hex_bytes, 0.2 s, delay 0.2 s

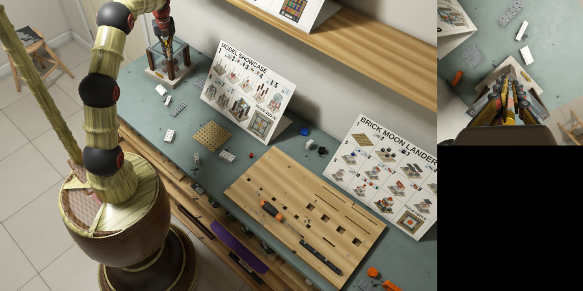R -246 1111 1337, 0 100 0, -97 0 -26, 8. Base. Camera 1298, -1 81 59, 100 1 0

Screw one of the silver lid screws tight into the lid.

800800800800800800D43800800800
